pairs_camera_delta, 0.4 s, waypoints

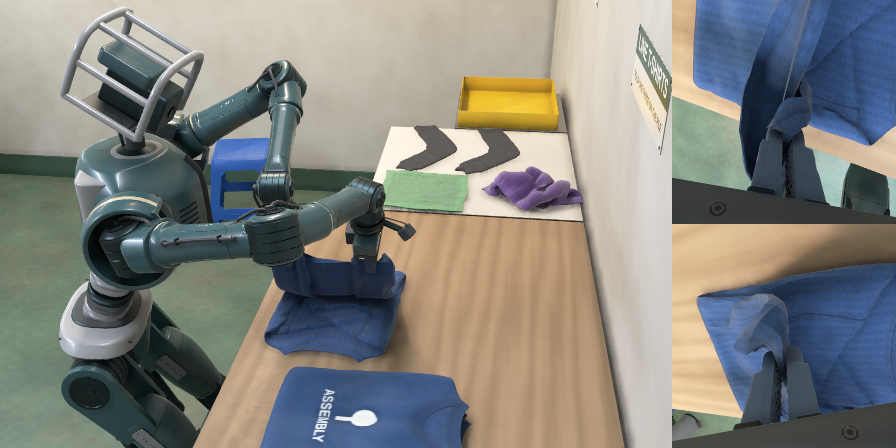R 74 85 1753, 8 67 74, -17 74 -66, 7. L -103 74 1786, 8 69 71, -17 72 -68, 5. Base. Camera 1836, -2 -89 -46

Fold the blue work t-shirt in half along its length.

R: position x=-1 y=+38 z=-1 rotation rx=+4.5 ry=+0.8 rz=-0.7 grip=-1 | L: position x=-2 y=+38 z=-2 rotation rx=+3.4 ry=+0.2 rz=-0.6 grip=-5 | base forward=+0 left=+0 turn_left=+0.0
